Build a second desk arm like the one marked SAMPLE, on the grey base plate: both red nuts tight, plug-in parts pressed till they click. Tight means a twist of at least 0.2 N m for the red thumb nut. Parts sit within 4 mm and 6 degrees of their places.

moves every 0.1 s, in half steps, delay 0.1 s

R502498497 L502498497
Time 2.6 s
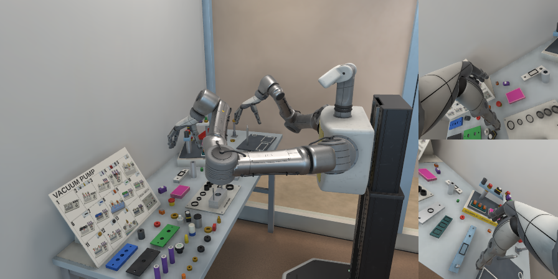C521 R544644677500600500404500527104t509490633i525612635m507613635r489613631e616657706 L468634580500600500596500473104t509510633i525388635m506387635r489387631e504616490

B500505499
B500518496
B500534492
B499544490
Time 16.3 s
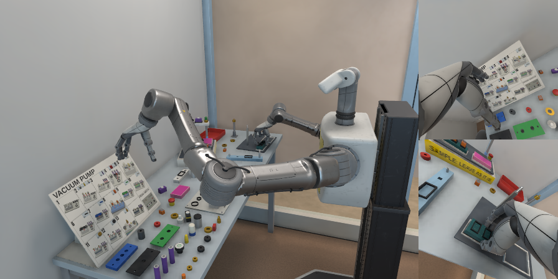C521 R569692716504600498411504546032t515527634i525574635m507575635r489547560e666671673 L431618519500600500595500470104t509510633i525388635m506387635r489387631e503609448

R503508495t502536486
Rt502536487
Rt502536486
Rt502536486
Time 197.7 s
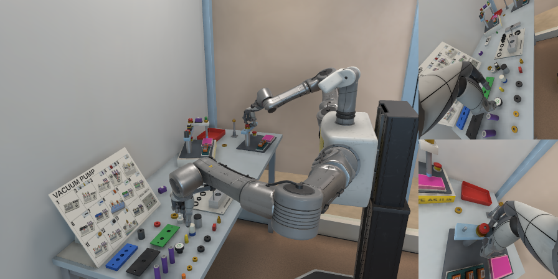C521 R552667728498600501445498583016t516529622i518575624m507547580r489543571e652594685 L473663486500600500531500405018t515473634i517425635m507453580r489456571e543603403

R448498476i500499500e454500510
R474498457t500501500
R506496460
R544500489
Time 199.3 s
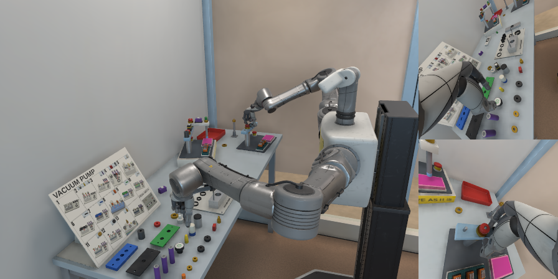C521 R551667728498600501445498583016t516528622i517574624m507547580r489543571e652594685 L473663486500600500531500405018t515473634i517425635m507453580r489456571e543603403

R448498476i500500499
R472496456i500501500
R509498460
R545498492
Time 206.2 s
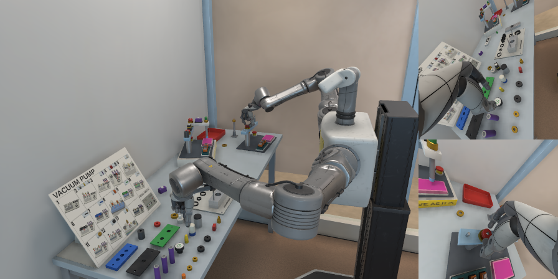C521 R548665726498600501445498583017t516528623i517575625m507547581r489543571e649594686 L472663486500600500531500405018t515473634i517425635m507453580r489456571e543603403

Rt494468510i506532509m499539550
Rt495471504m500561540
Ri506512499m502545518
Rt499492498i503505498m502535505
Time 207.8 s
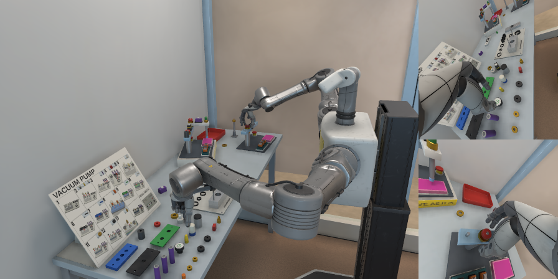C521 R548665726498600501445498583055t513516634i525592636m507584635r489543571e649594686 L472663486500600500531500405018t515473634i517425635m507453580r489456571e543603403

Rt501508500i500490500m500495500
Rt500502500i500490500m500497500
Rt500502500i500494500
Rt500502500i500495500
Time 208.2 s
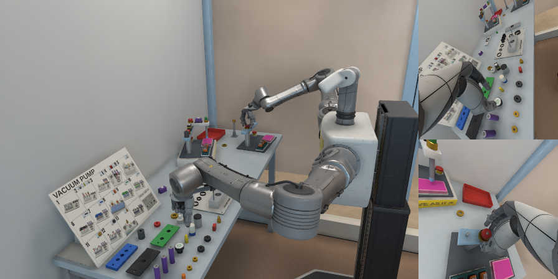C521 R548665726498600501445498583038t514524634i525580636m507577635r489543571e649594686 L472663486500600500531500405018t515473634i517425635m507453580r489456571e543603403

Rt500506499i500497499m500496499r500500499
Rt500501500m500499500r499500500
Ri500499500r500500501
R503498499m500502500r500500501
Rm500501500
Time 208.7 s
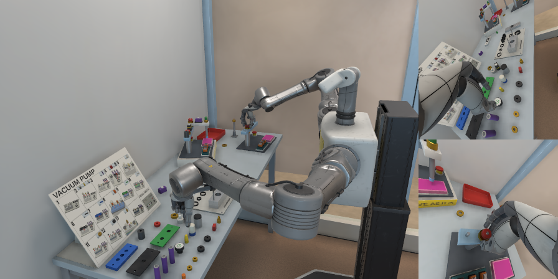C521 R548665726498600501445498583033t515526634i525575635m507575635r489543572e649594686 L472663486500600500531500405018t515473634i517425635m507453580r489456571e543603403

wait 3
Rt501504500i500496500m500497500
Rt501505500i500494500m500495500
Rt501505500i500494500m500495500
Rt501504500i500494500m500495500
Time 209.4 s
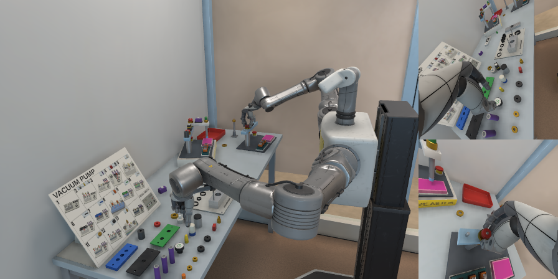C521 R548665726498600501445498583025t515530634i525571636m507572635r489543572e650594686 L472663486500600500531500405018t515473634i517425635m507453580r489456571e543603403

Rt501504500i500499500m500495500
Rm500499500
Rt500506498i499494498m500497498r500500499
Rt502519494i498486496m499490496r500500497
Rt502525491i498483495m499486494
Rt502524491r500500497
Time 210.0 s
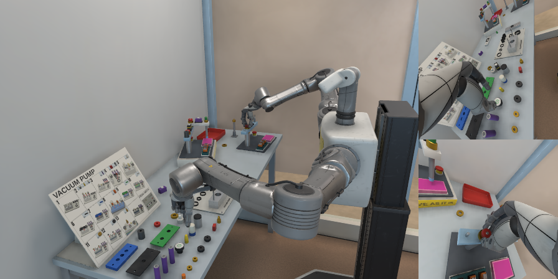C521 R548665726498600501445498583018t516534634i526568636m506568635r489543570e650594686 L472663486500600500531500405018t515473634i517425635m507453580r489456571e543603403

R501498498500518500500t502527489i497484494m500486494r500500497
R501498498499548502500t503528489i497484494r500500497
R501498498497572501500t503528489i497483494r500500497
R501498498497580501500t503531486i497482493m499483492r500501497e434496510
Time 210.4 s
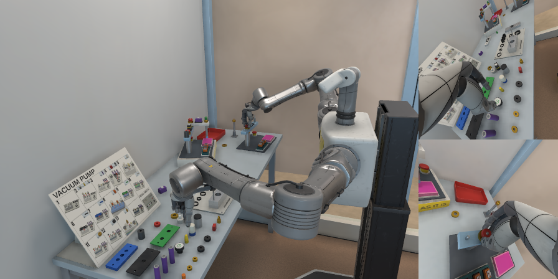C521 R548665726497600501464498593017t516534634i526567636m507568635r489543566e647594686 L472663486500600500531500405018t515473634i517425635m507453580r489456571e543603403

R501498498498566499500t504535484i496481492m499481491r500501497
R501496498500542500500t504535485i495482493r500501497
R503498499500520500500t504535484m498480490r500501497
Rt504535485
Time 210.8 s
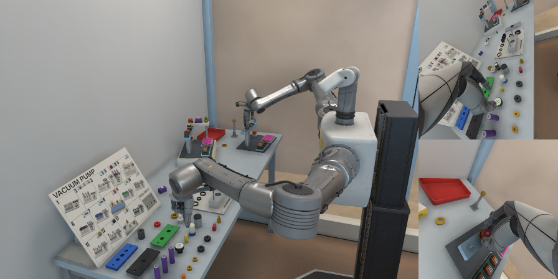C521 R548665726497600501502499600017t516534634i527566635m509569636r489545562e637594688 L472663486500600500531500405018t515473634i517425635m507453580r489456571e543603403

Rt504535484r500501499
Rt504535484r500502499
Rt504535484
R506498499498504499500t502518494i498491497m499489496r499500500
Rt500499500i500499500m500499500r500499501
Ri500501500m500501500
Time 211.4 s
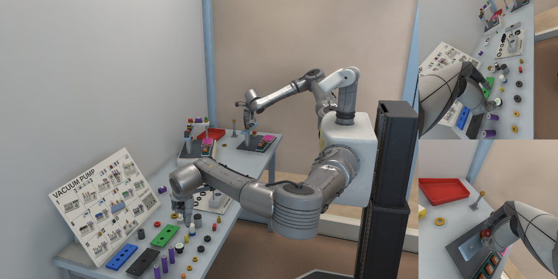C521 R548665726497600501503499600018t516534634i526566635m508570636r489547560e636594688 L472663486500600500531500405018t515473634i517425635m507453580r489456571e543603403

hold
Rt500500499i499500500m500502500
R503498499t500499500i499500500
Rt499496500i499504499m500505500r500499500
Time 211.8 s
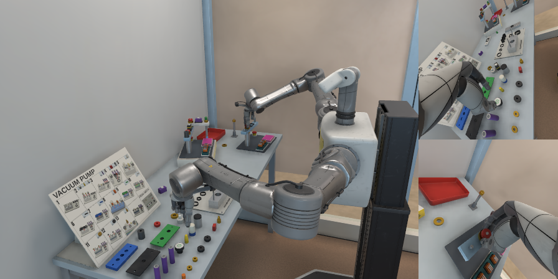C521 R548665726497600501504499600022t515532634i527569636m508571636r489546561e636594688 L472663486500600500531500405018t515473634i517425635m507453580r489456571e543603403

Rt499493500i499507499m499505499r500498505
Rt499495500m499503499r500499506
Ri500503500r500499506
R501498498500480500500r500499505
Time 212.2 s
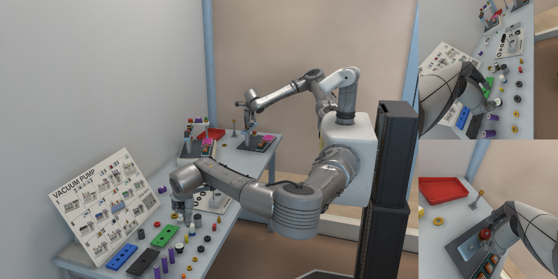C521 R548665726498600501505499600033t515526634i525575635m507576635r489544565e636594688 L472663486500600500531500405018t515473634i517425635m507453580r489456571e543603403

R499498497503448499500t500501500r500499504
R501498498503424499500r500500503
R503496499502418501500
R503496499502434501500
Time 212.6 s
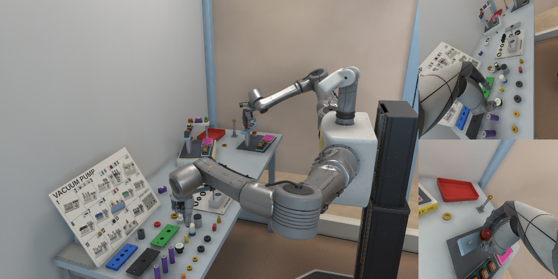C521 R548666726498600501474498597033t515526634i526576635m507576635r489543571e643594687 L472663486500600500531500405018t515473634i517425635m507453580r489456571e543603403

R501498498501464503500
R501498498499486502500
R501498498
hold
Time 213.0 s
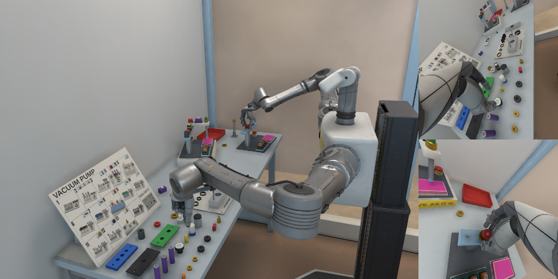C521 R548665726498600501445498584033t515526634i526576635m507576635r489544571e649594686 L472663486500600500531500405018t515473634i517425635m507453580r489456571e543603403

hold
Rt500502500i500497500m500497500
Rt501503500i500496500m500495500
Ri500496500
Rt500503500i500496500m500495500
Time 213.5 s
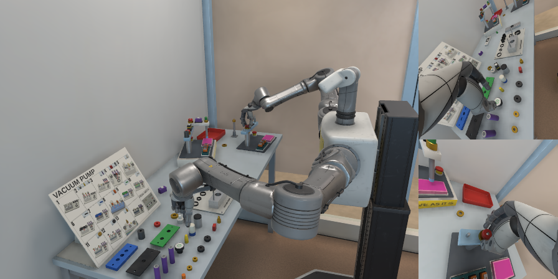C521 R548665726498600501445498584028t515529634i526572635m507572635r489544571e649593686 L472663486500600500531500405018t515473634i517425635m507453580r489456571e543603403

Ri500496500m500495500
Rt500503500i500496500m500495500
Rt500503500i500496500m499500499
Rt500499500i499500500m499498499
Rt501512497i499494498m499492497r500500499
Rt502523492i498489496m500486495r500500497
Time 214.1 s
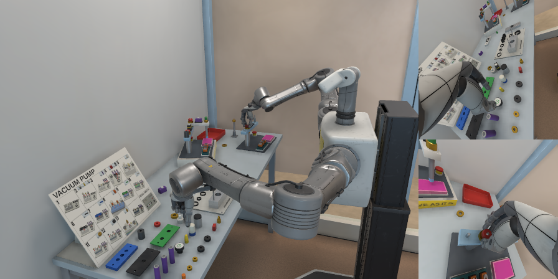C521 R548665726498600501445498584022t515531634i525568636m507569635r489544571e649593686 L472663486500600500531500405018t515473634i517425635m507453580r489456571e543603403

R503498499500512500500t502521493m500488495
R504498498500534500500t502524492i498488496m499486494r500500497
R504498498499548502500t502523492r500500497
R503498499499554502500t502525491m499484493r500500497
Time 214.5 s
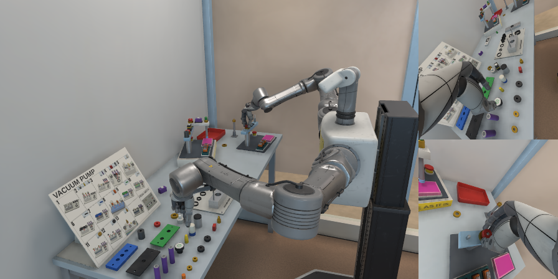C521 R548665726498600501454498589018t516533633i525567635m507569636r489544568e647594686 L472663486500600500531500405018t515473634i517425635m507453580r489456571e543603403

R504498498498546499500t502527489i498487495m500482492r500500497
R506498499498530499500t503531487i498487495m499480491r500501497
R506498499498514499500t503532486i498486495m498479490r500501497
Rt503532486i497487495r500501497
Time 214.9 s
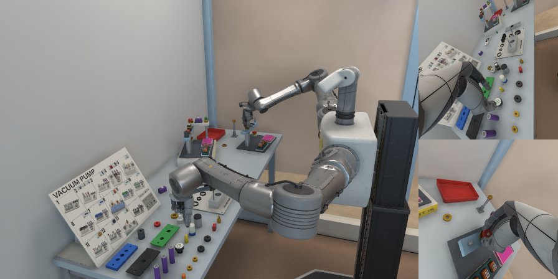C521 R547665726497600501484499599016t516534633i526564634m507569636r489544564e641594688 L472663486500600500531500405018t515473634i517425635m507453580r489456571e543603403

Rt503532486r500501498
Rt503531486m499478489r500501498
Rt503531486r500502499
Rt501517495i499493498m500489496r500501500
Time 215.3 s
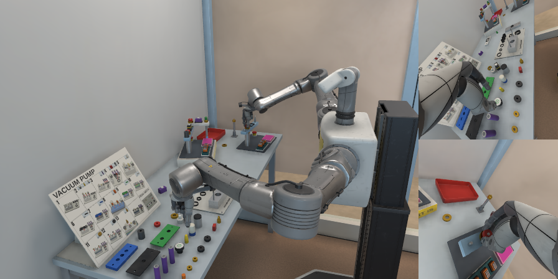C521 R547665726497600501484499599016t516535633i525564634m505569636r489546561e641594688 L472663486500600500531500405018t515473634i517425635m507453580r489456571e543603403

Rt500499500i500499500m501500500r500499501
Ri500501500m501501500
Rt500499500m501501500
R506498499500502500500
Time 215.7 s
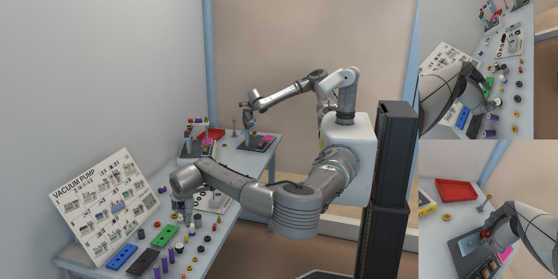C521 R548665726497600501485499599020t516533633i526567635m505571636r489545561e641594688 L472663486500600500531500405018t515473634i517425635m507453580r489456571e543603403

Rt500499500i499500500m500501500
Rt499496500i499504500m500505500
Rt499494500i499507500m500506499r500499505
Ri499508499m501503499r500499506
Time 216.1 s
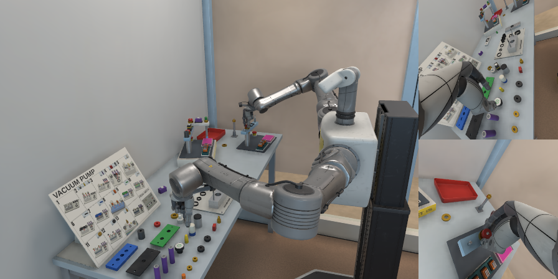C521 R548665726497600501485499599023t515531633i526569635m506573636r489545561e641594688 L472663486500600500531500405018t515473634i517425635m507453580r489456571e543603403

Ri500506500r500499506
R500498500500486500500t500499501i500502501r500499505
R500498500501464498500i500499501m500499500
R503498499503448499500i500498500
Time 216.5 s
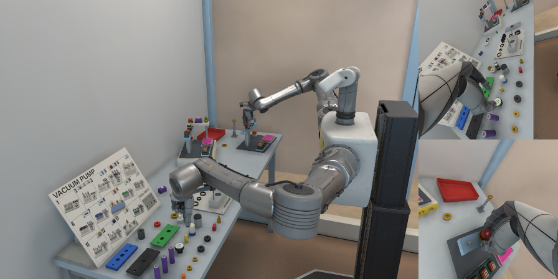C521 R548665726498600501478499598034t515526634i525577636m507576635r489543569e642594688 L472663486500600500531500405018t515473634i517425635m507453580r489456571e543603403

R504498498502444501500r500500501
R503496499502456501500
R501496498501474503500
R501498498499490502500
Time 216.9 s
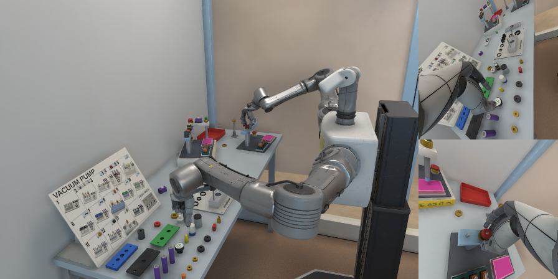C521 R548665726498600501447498585033t515526634i525575635m507575635r489543571e648594686 L473663486500600500531500405018t515473634i517425635m507453580r489456571e543603403

R501498498
hold
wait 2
Rt501504500i500497500m500497500
Rt501506500i500496500m500495500
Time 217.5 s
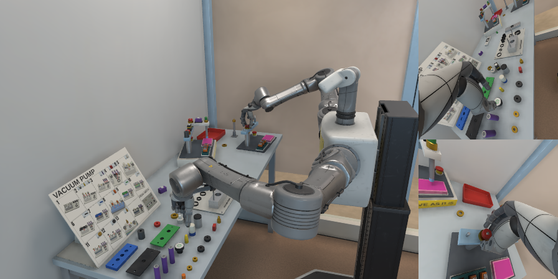C521 R548665726498600501445498584032t515526634i525575635m507575635r489543571e649594686 L472663486500600500531500405018t515473634i517425635m507453580r489456571e543603403

Ri500496500m500495500
Rt501505500i500495500m500495500
Rt501505500i500496500m500495500
Rt500500499i500495500m500499500
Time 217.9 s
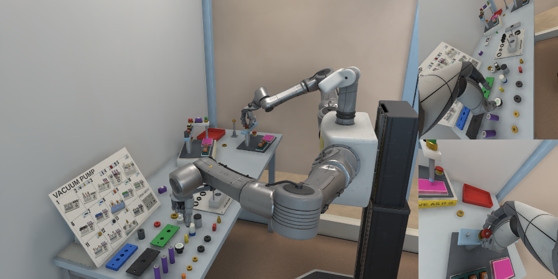C521 R548665726498600501445498584021t515532635i525570635m507570636r489543571e649594686 L472663486500600500531500405018t515473634i517425635m507453580r489456571e543603403

Rt501508498i500497499m500496498
Rt502522492i499491496m500490495r500501498
Rt504535485i497485494m499484492r500500497
Rt504537484i497483494m499482492r500500497
R501498498500516500500t504536484r500500497
R502498501499548502500t504535484r500500497
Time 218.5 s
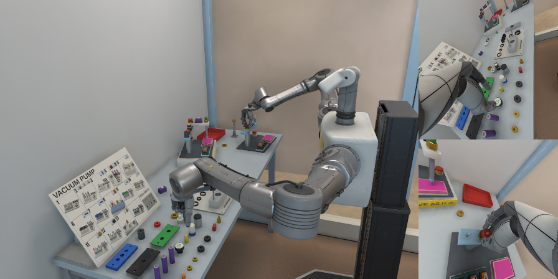C521 R548665726498600501445498584018t516534634i525568635m506569635r489543568e649594686 L472663486500600500531500405018t515473634i517425635m507453580r489456571e543603403

R502498501497572501500t504535484m499482491r500500497
R502498501498580499500t504535484m499481491r500501497e432500511
R504498501498566499500t503531487i498488496m499482492r500501497
R506496499500540500500t504534485i498487495m499480491r500501497
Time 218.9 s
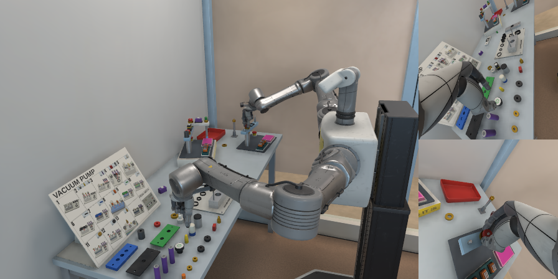C521 R547665726497600501485499599016t516535634i526565634m506570635r489544564e640594688 L472663485500600500532500405018t515473634i517425635m507453580r489456571e543603403

R507498500500520500500t504534484i498488495m499479490
Rt504534484r500501498
Rt504534484
Rt503534484r500502499
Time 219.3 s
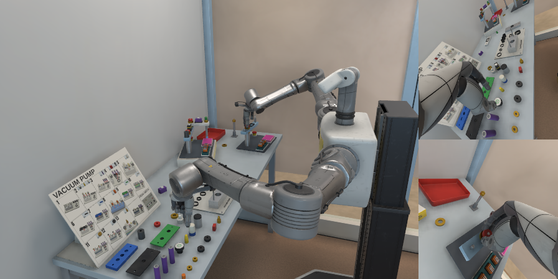C521 R547665726497600502504499600016t516535634i527564634m507570636r489545561e636594688 L472663486500600500531500405018t515473634i517425635m507453580r489456571e543603403

Rt503534484
Rt501518494i498494498m499489495r500501500
Rt500499500i500499500m500499500r500499500
Ri500501500m500501500
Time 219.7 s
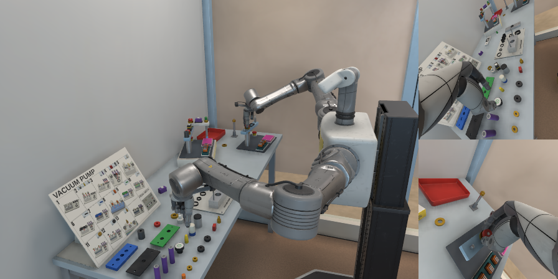C521 R547665726497600502504499600017t516535634i527565634m508571636r489547560e636594688 L472663486500600500531500405018t515473634i517425635m507453580r489456571e543603403

hold
Rt500501500i500501500m500501500
Rt500500499m500501500
Rt499496500i500504500m500505500r500499501
Rt499493500i499508500r500498505
